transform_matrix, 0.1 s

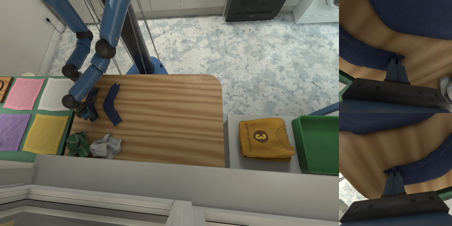R 388 -181 152, 1 0 -100, 97 -24 1, 3. L 579 -138 153, 6 -7 -100, 78 62 0, 5. Base. Camera 828 481 1028, -31 -13 -94, -7 99 -12
right matrix: 0.238 0.971 0.005 0.388 0.971 -0.238 -0.001 -0.181 0.000 0.005 -1.000 0.152; gripper: 0.003
left matrix: -0.619 0.783 0.057 0.579 0.781 0.622 -0.066 -0.138 -0.087 0.004 -0.996 0.153; gripper: 0.005
base: 0.000 0.000 0.000

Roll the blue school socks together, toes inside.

right matrix: 0.237 0.972 0.004 0.389 0.972 -0.237 -0.001 -0.181 0.000 0.004 -1.000 0.151; gripper: 0.000
left matrix: -0.619 0.783 0.054 0.578 0.781 0.621 -0.066 -0.138 -0.085 0.002 -0.996 0.151; gripper: 0.006
